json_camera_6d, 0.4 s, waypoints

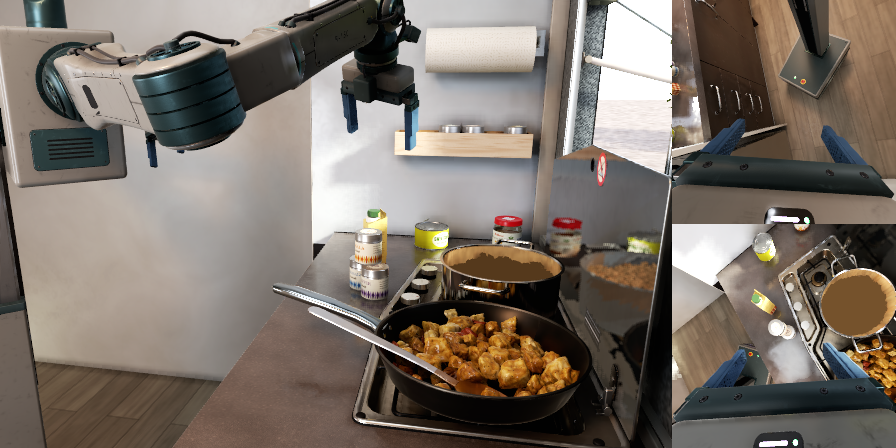R 76 -155 953, 9 79 61, 78 32 -54, 110. L -482 -194 1589, 18 96 -23, -79 27 54, 110. Camera 1336, 0 -97 -26
{"right": {"position": [0.076, -0.155, 0.953], "rotation": [0.622, -0.526, 0.580, 0.777, 0.325, -0.539], "gripper": 0.110}, "left": {"position": [-0.482, -0.194, 1.589], "rotation": [-0.580, -0.083, -0.810, -0.795, 0.275, 0.541], "gripper": 0.110}}

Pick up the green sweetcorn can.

{"right": {"position": [0.180, -0.111, 1.082], "rotation": [0.341, -0.717, 0.608, 0.940, 0.258, -0.223], "gripper": 0.110}, "left": {"position": [-0.445, -0.077, 1.559], "rotation": [-0.380, -0.390, -0.839, -0.875, 0.446, 0.189], "gripper": 0.110}}
